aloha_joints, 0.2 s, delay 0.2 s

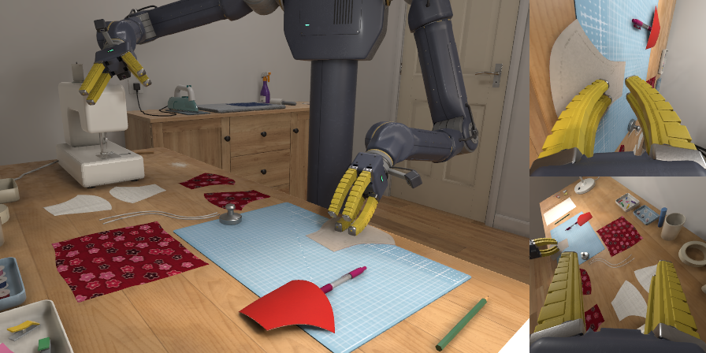R joints 13 78 -29 116 -102 28 1, 557 -400 269, 67 51 -54, 40 -86 -31, 110. L joints 4 19 -26 104 20 -52 -61, 595 151 28, 79 -26 -56, 53 -17 83, 26. Camera 1312 265 311, -90 -35 -26, -36 93 0
[0.076, 0.334, -0.448, 1.823, 0.351, -0.903, -1.059, 0.24, 0.231, 1.368, -0.507, 2.019, -1.787, 0.493, 0.014, 1.00]

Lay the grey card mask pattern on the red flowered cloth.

[0.033, 0.362, -0.443, 1.853, 0.353, -0.905, -1.052, 0.26, 0.233, 1.367, -0.507, 2.019, -1.789, 0.495, 0.015, 1.00]
